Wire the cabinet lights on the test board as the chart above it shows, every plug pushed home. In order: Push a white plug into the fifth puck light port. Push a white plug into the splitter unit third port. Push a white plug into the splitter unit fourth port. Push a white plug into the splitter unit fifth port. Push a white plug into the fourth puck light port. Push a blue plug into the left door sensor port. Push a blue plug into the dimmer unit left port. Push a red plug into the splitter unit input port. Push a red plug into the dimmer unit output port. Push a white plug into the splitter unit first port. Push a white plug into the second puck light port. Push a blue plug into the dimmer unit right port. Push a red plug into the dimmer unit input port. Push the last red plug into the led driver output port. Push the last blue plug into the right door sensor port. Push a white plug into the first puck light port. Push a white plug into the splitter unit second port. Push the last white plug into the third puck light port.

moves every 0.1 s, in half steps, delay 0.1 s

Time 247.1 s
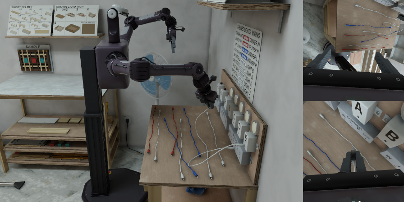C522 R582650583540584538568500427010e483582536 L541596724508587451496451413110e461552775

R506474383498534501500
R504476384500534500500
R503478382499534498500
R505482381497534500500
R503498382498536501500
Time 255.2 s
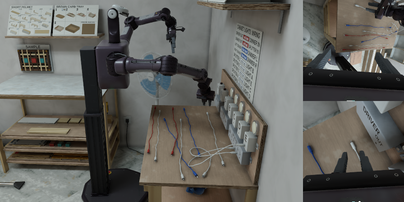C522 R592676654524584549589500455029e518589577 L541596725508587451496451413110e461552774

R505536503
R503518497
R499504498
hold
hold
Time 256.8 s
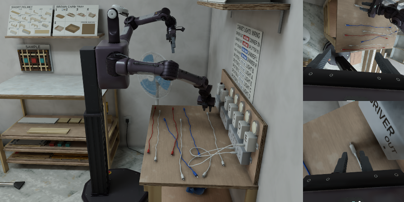C522 R595689659523584549590501457029e521597586 L541596725508587451495451413110e461552774

R504526515
R502516509
R500508503
R497502500
hold
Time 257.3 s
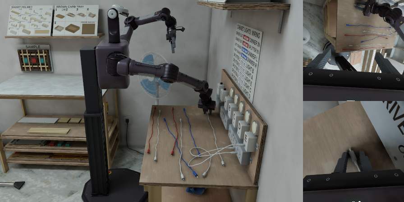C522 R597696663523584550591500458030e521603593 L541596725508587451495451413110e461552775

hold
R496500498500500500471
hold
hold
hold
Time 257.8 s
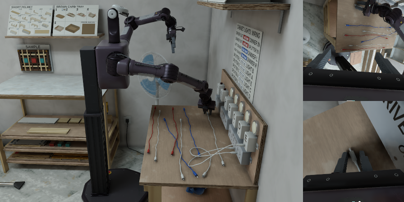C522 R597696663523584549591500458027e521603593 L541596725508587451496451413110e461552774

hold
hold
R493488495
R485466491
R480436491
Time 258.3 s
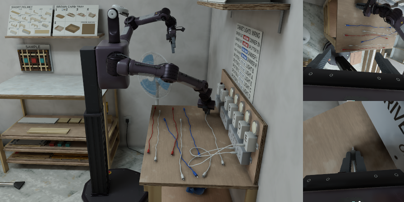C522 R596694663523584549591500457011e521602592 L541596725508587451496451413110e461552774

R476412496
R481396508
R489386524
R485390542
R469400561
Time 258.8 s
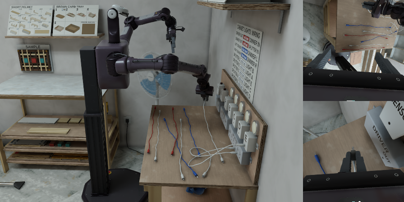C522 R592668666524584550590500457011e520587584 L541596725508587451495451413110e461552775

R455414572
R448424580
R445432585
R445436588
R443436582
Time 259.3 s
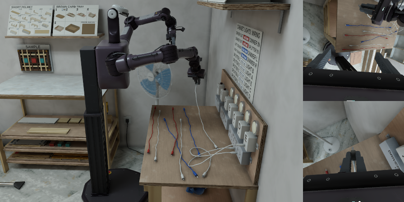C522 R579646688523584549591500457011e520576591 L541596725508587451496451413110e461552774

R440430569
R450440517
R472466440e487476446
R496488386
R506502370
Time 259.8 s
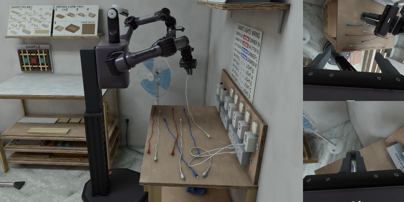C522 R568632691524584549590499457011e517567592 L541596725508587451495451413110e461552774

R510508372498502501500
R510510374497510500500
R507508377496518498500
R507506377493522498500
R510506374493524498500e456502435
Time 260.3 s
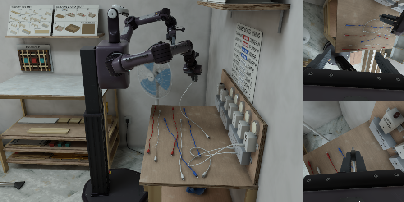C522 R571634656529584545586498449011e509569565 L541596725508587451496451413110e461552775

R510508372495524497500e452506436
R510508372495524497500e451510442
R511508373495524497500
R510506374493524498500
R508506376493524498500
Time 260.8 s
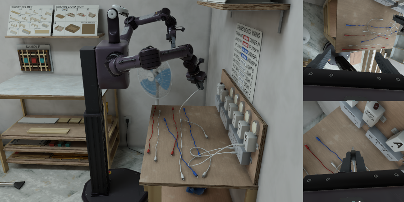C522 R574637621541585533572493431011e494572547 L541596724508587451495451413110e461552774

R508508376495524497500
R510506374495524497500
R510506374495526497500e463514476
R510506374495526497500e467512481
R510506374495524497500e468514482
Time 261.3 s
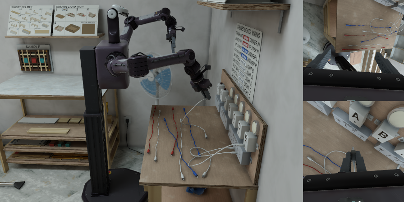C522 R577639586549585518553487416011e481577536 L541596724508587451495451413110e461552774

R508506376493524498500
R509506377493524498500
R510506374495526497500
R508508376495526497500
R508508376495524497500
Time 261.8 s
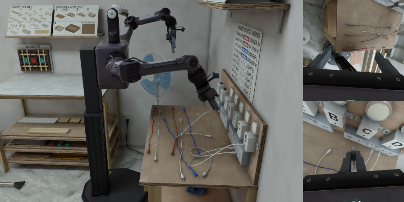C522 R581641550553585501531482407011e472582531 L541596724508587451496451413110e461552774

R508514378493524495500
R509528383492526496500e507500502
R509550396493528498500
R506574418493528495500
R505598439493526495500
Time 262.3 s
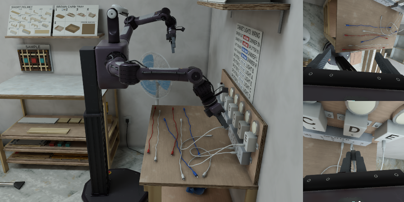C522 R584651518553583484507476403011e471584531 L541596724508587451495451413110e461551775

R505604455495522497500
R508596468495516497500
R514580479
R516560487
R512544493
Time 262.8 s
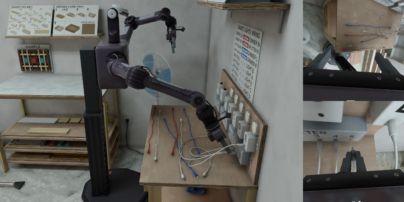C522 R587677507552581472492472404011e480590534 L541596724508587451496451413110e461551775

R507526497
R503508500
hold
R497498503
hold
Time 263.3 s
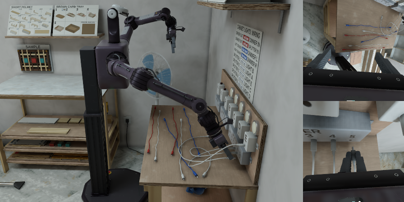C522 R589682506552581472492472404011e484593536 L541596724508587451496451413110e461552775

hold
hold
R511496507500504500500
R524496511500508500500
R523498510500506500500
R517496505
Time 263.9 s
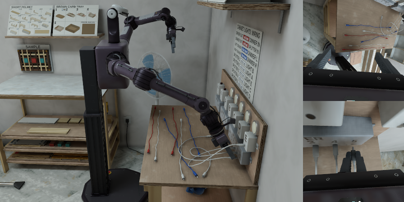C522 R592682507551581471489472404011e488593538 L541596724508587451496451413110e461551775

R513494500
R516494500
R520494499
R526494500
hold
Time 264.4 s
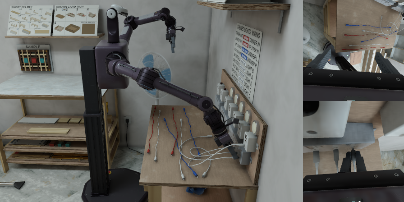C522 R595682506550582471489473404011e492594541 L540596724508587451495451413110e461551774

hold
R504494502
R496496501
R494496502
hold
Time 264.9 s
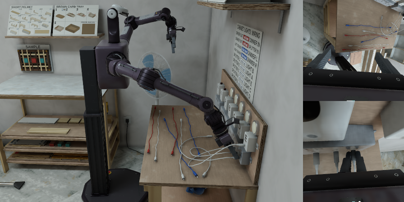C522 R595682506551581471489472405011e492594541 L541596724508587451496451413110e461551774

hold
R498496504500500500510
R498496504500500500509
hold
hold
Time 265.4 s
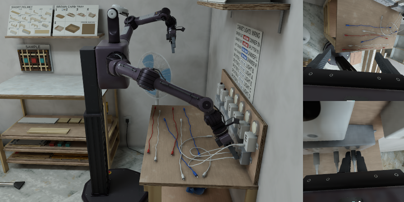C522 R596682507551581471489472405020e492594541 L541596724508587451496451413110e461552775

R494492502
R483476508
R471456515
R469432522502500499500
R473412530504498499500
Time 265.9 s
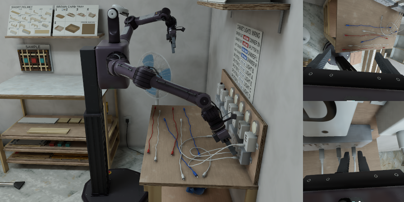C522 R592675509551581471489473405020e487591538 L541596724508587451496451413110e461552775

R479398537507496499500
R484392544508496501500
R486402560511496501500
R483418578511496501500
R476448598510496500500
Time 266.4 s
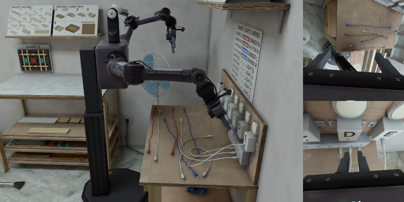C522 R587648522553582479492480402020e476585532 L541596724508587451496451413110e461551774

R472482612510496500500
R472512615510496500500e501494502
R475534612510496500500
R475550607510496500500
R476560601511494501500
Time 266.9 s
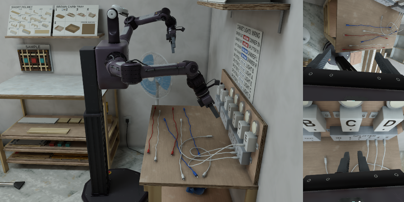C522 R580649552554583488495489401020e473584532 L541596724508587451496451413110e461552774

R475564597510494500500
R475568594510496500500
R479574586510496500500
R483576572507496499500
R491572546504496499500e535512515
